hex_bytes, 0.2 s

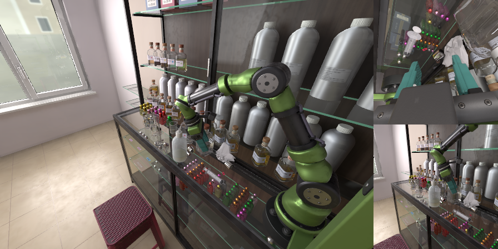R 83 433 542, 43 90 -4, 15 -3 99, 56. Camera 570, 0 52 85, 100 0 0

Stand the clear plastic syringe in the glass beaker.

83F73D93794C810A6A665
